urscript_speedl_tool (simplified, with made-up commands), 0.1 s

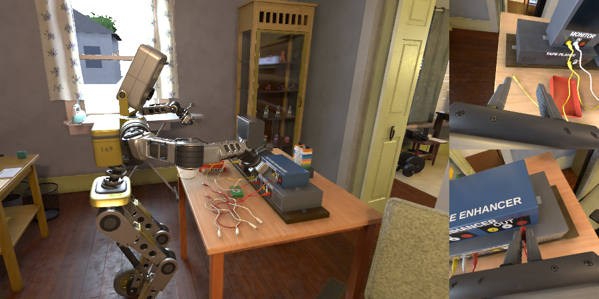R 217 474 1055, 68 71 19, 27 0 -96, 10. L -145 410 1677, 76 64 6, 8 0 -100, 47. Base. Camera 1409, 1 31 95, 100 -2 0

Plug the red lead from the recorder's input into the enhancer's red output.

right: speedl(in_tool([0.016, 0.001, 0.017, 0.00, 0.00, 0.00]), a=5)
right: rq_move(255)
left: speedl(in_tool([0.000, 0.000, 0.000, 0.00, 0.00, 0.00]), a=5)
left: rq_move(146)
set_base([0.000, 0.000, 0.00])
